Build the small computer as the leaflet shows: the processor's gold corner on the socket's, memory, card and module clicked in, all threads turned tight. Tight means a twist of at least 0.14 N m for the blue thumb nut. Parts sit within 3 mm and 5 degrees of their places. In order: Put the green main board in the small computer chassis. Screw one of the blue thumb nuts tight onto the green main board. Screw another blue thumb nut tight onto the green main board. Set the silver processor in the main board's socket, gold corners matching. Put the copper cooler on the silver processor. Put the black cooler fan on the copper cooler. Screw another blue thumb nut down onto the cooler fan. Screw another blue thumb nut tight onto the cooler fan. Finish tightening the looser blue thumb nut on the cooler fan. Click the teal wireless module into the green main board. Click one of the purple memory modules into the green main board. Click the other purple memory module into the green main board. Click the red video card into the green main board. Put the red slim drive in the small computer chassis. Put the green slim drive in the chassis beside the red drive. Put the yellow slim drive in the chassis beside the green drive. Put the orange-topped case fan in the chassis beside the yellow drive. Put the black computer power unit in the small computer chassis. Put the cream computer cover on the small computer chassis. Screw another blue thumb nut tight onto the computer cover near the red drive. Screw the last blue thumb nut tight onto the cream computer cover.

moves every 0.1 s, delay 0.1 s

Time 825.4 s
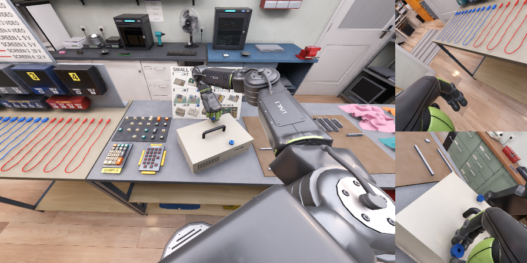C548 R519612373501600499563499422017t515527624i525560626m505560625r490543556l478542551e546546337 L357585243500600500589500455040t515480624i523426626m506426625r490460566l479461560e385559158 E472548

R502499500500452500500t500497500i499509499r500497504l500499503e510483498
R502499500500451500500t500502500i499504499m501505500r500499505l501498506
R502499500500452500500m501501500r500499503l501500503
R501499500500452500500i500499500l500500503
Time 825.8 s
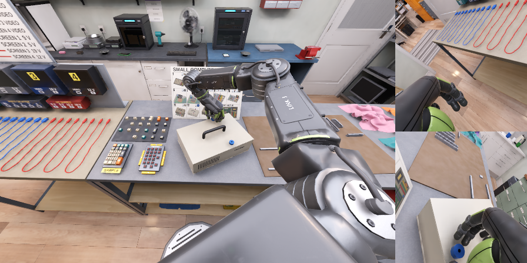C548 R519612374501600500599499485029t515524624i524569625m506568625r490541561l478540556e553539336 L357585243500600500589500455040t515480624i523426626m506426625r490460566l479461560e385559158 E472548

R501499500500453500500r500500502l500500502
R501499500500452500500r500500502
R501500500500452500500r500500502
R501500500499451500500r500500502l501500501
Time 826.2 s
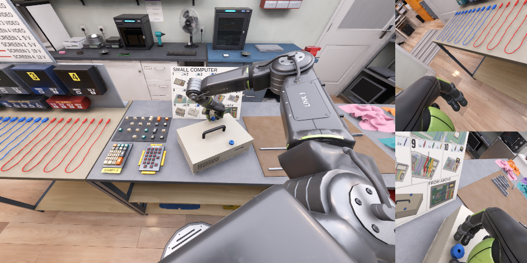C548 R519612374501600500583500556027t515526624i524568625m506568625r490540563l478540558e565535333 L357585243500600500589500455040t515480624i523426626m506426625r490460566l479461560e385559158 E472548

R501499500499451500500r500500502e542505486
R501499500500452501500r500500502
R501500499500453501500l500499501
R500499499500453501500e540514479
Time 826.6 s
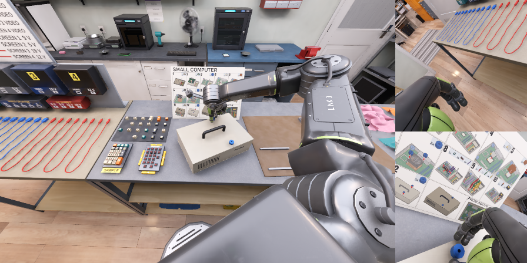C548 R519612374501600499522501597027t515526624i524568625m506568625r490540566l479540559e583537326 L357585243500600500589500455040t515480624i523426626m506426625r490460566l479461560e385559159 E472548

R500499500500453501500
R501499501500455501500
R501499500500460501500
R501499500500465501500
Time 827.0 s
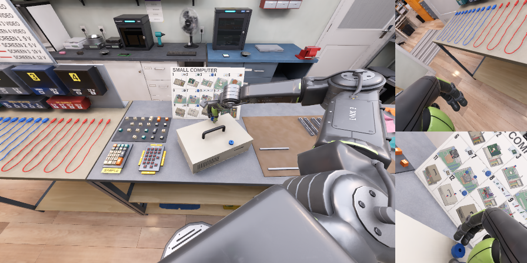C548 R518612374501600499454501589027t515526624i524568625m506568625r490540566l479539560e595542319 L357585244500600500589500455040t515480624i523426626m506426625r490460566l479461560e385559159 E472548

R501499501500478501500
R501499501500492501500
hold
hold
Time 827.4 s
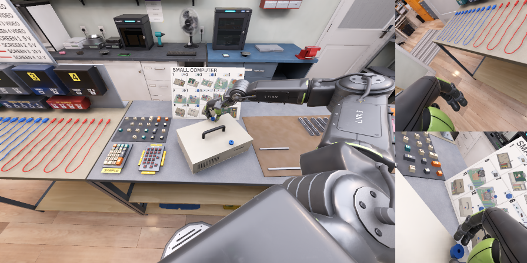C548 R518612374500600499432501573027t515526624i524568625m506568625r490540566l479539560e596542318 L357585243500600500589500455040t515480624i523426626m506426625r490460566l479461560e385559159 E472548

R501499499500501500500t500502500i500497500m500497500
Rt500504500i500496500m500496500
R501499499500502500500i500496500m500496500
Rt500499500i500496500m500495500
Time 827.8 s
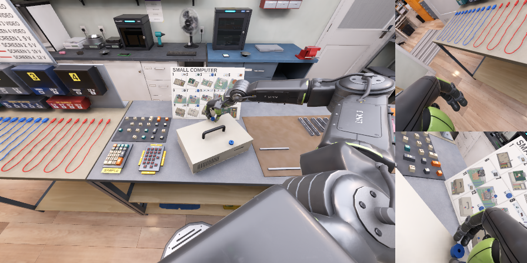C548 R518612374500600499433501574022t515528624i524565625m506565625r490540566l479539560e596542318 L357585244500600500589500455040t515480624i523426626m506426625r490460566l479461560e385559159 E472548

R500499499500501500500t500498500i500496500m500495500
R500499500500501500500i500496500m500495500
R500499500500502500500i500496500m500495500
R501499499500504500500i500496500m500495500
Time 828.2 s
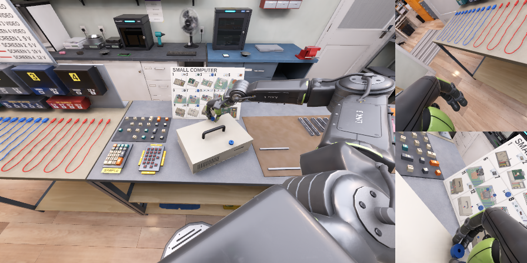C548 R518612374500600499434501575019t515526624i524560625m507560625r490540566l479539560e596542318 L357585243500600500589500455040t515480624i523426626m506426625r490460566l479461560e385559159 E472548

R501499499500513500500i500495500m499500500
R502499499500525500500i500495500m500500499
R502500498500536500500t500505499i499499499m500496498l500500499
R502500499500545500500t501511498i498496498m500493498r500500498l500501498
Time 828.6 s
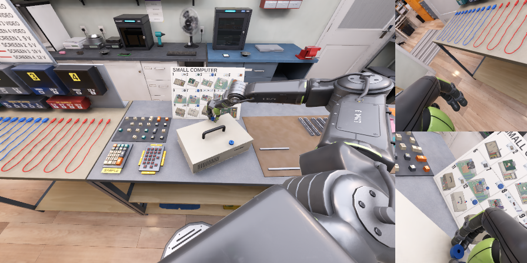C548 R518612374500600499458501591017t515526624i525557626m506559625r490540566l479539560e594542320 L357585243500600500589500455040t515480624i523426626m506426625r490460566l479461560e385559158 E472548

R502500499500548500500t501516496i498493497m499490496r500500497l501500497
R502499499500549500500t501515496i498492497m499490496r500500497l501501497
R502499499500549499500r500500497
R502499499500549499500r500500497l501500498
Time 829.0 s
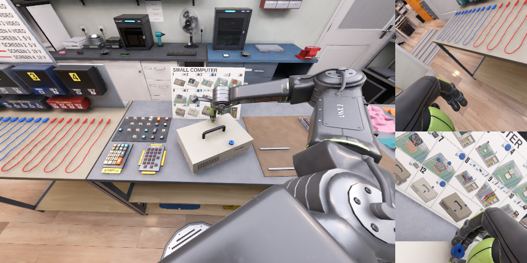C548 R519612374500600499528501596012t515530624i524557625m506558625r490540563l479539557e580542328 L357585243500600500589500455040t515480624i523426626m506426625r490460566l479461560e385559159 E472548

R502499498500548500500r500500497l500500498e457497517
R502499498500548500500r500500497l500500498
R502499498500549499500t501512497i499494498m500493497l500500498
R501499498499549500500t501514496m500492497r500501497l500501498e464505509
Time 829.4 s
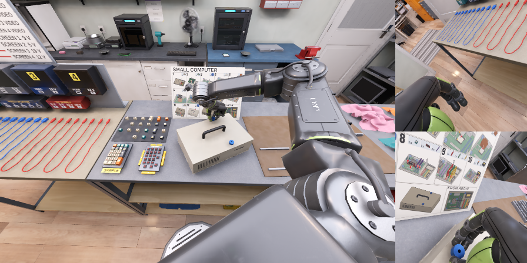C548 R519612374500600500586500551012t515530624i523557625m506557625r490540559l479540554e563542334 L357585243500600500589500455040t515480624i523426626m506426625r490460566l479461560e385559158 E472548

R501499498500548500500t500515495i499493497m500492496l500501498e466498506
R501499498500547500500m500491496e469496504
R501499498500548500500r499501499l500501499e472500503
R500499498500548500500
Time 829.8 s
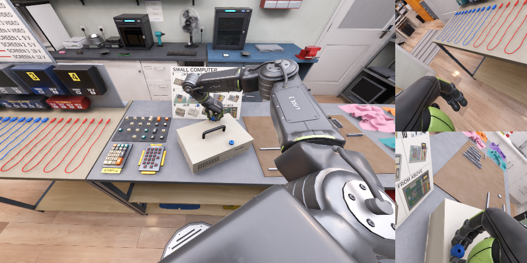C548 R519612374500600499598499480012t515530624i524557625m507558626r490541557l479541552e550542336 L357585243500600500589500455040t515480624i523426626m506426625r490460566l479461560e385559158 E472548

R500498498500548500500
R500499498500547501500t501514496r500502499
R500499498500542501500
R500498499500534500500
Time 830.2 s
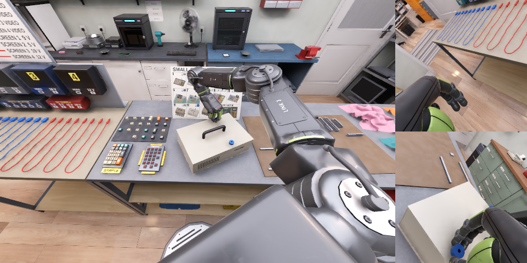C548 R519612373500600499560499420012t515530624i524557625m507558626r490543556l478542551e546547336 L357585243500600500589500455040t515480624i523426626m506426625r490460566l479461560e385559158 E472548

R500498499500519500500
R500499499501506500500
hold
hold
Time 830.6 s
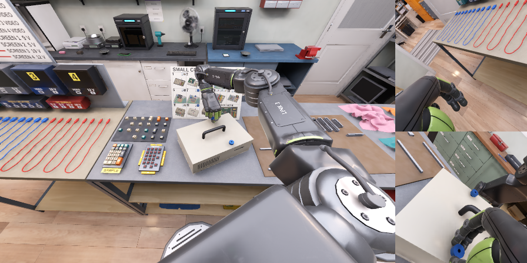C548 R519612373501600499538499408012t515530624i524557625m507558626r490543556l478542551e546548337 L357585243500600500589500455040t515480624i523426626m506426625r490460566l479461560e385559158 E472548

Rt500511497i498495499m499493497
R500499499500496500500t500504499i499498499m500498499
R501499499500486500500t500499500i500501500m500501500
R501499499500474500500t500497500i501503500m500503500e496491500
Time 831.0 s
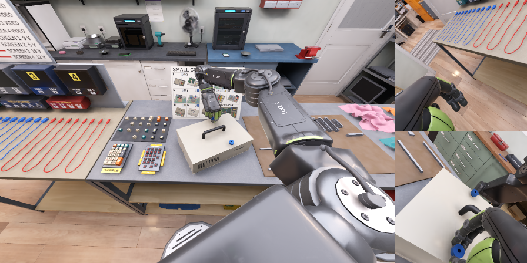C548 R519612373501600499542499409014t516529624i524558625m507558626r490543556l478542551e546548337 L357585243500600500589500455040t515480624i523426626m506426625r490460566l479461560e385559158 E472548

R501499500500462500500t499495500i500505500m500505500
R502499500500455500500t499494500i500509500m500511500r500498503l500499502
R502499500500452500500t499498501i499508500r500499503l501498506
R502499500500451500500t500501500i499505500m500504499r500498506
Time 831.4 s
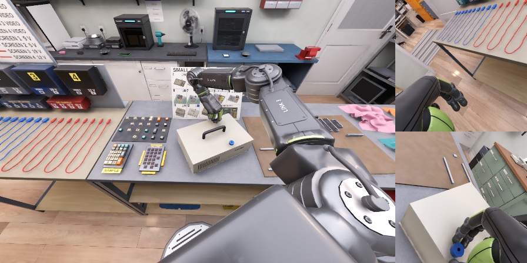C548 R519613373501600499586499449027t515523624i524565625m507566626r490542558l478541553e548542336 L357586243500600500589500455040t515480624i523426626m506426625r490460566l479461560e385559158 E472548

R502499500500451500500t500503500r500499504l500499502
R502499500500452500500m500499500l500500502
R502499501500452500500r500500502e525486494
R501499501500452500500r500500502
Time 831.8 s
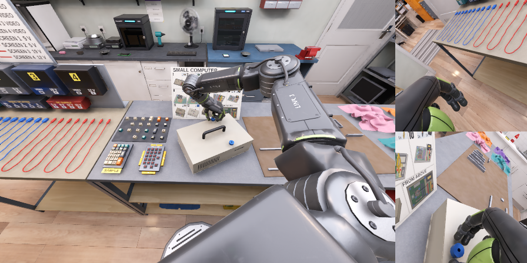C548 R519613374501600499598500522027t515526624i523568625m507568625r490541562l478539557e558536335 L357585243500600500589500455040t515480624i523426626m506426625r490460566l479461560e385559158 E472548

R501499500500452500500r500500502l500500502
R501499499500452501500r500500502e540502489
R501500499500452501500
R501499500500452500500r500499501
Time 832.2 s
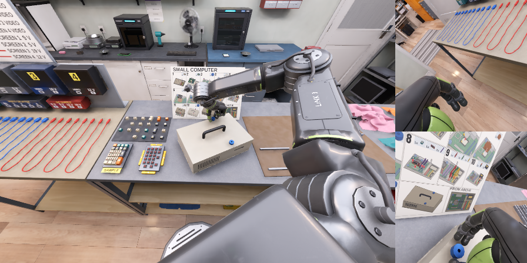C548 R519612374500600499556501583027t515526624i523568625m507568625r490541565l478539559e575535330 L357585243500600500589500455040t515480624i523426626m506426625r490460566l479461560e385559159 E472548

R500499500500452500500l501500500e542514481
R500499500500452501500r500500501
R501500500500454501500
R501499500500456501500
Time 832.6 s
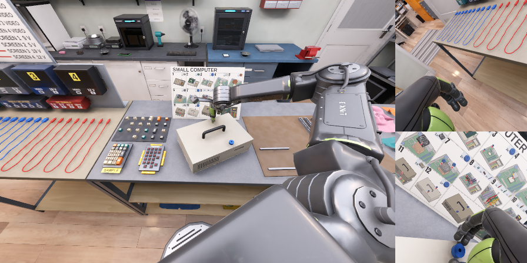C548 R518612374501600499486501599027t515526624i523568625m507568625r490540566l479539559e591540321 L357585243500600500589500455040t515480624i523426626m506426625r490460566l479461560e385559159 E472548

R501499500500460501500
R501499500500464501500
R501499501500477501500
hold
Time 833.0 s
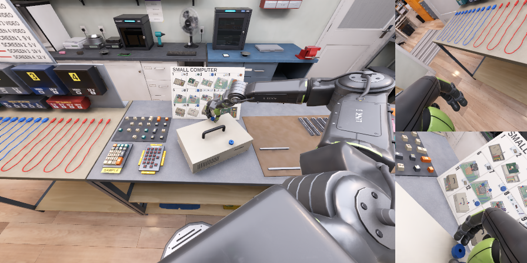C548 R518612374501600500434501575027t515526624i523568625m507568625r490540566l479539559e596542318 L357585244500600500589500455040t515480624i523426626m506426625r490460566l479461560e385559159 E472548

hold
hold
Rt500504500i500496500m500495500
R501499500500501500500
R501499500500502500500t500504500i500496500m500495500
